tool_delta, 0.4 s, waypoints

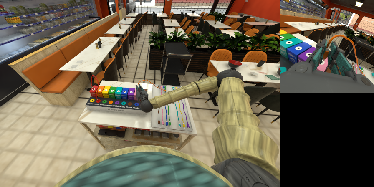R -16 573 620, -26 16 95, 96 0 26, 14. Base. Head -11 46. Camera 1688, 0 72 70, 100 0 0

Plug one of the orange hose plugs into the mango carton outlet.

R511353561490508501486 B500500500
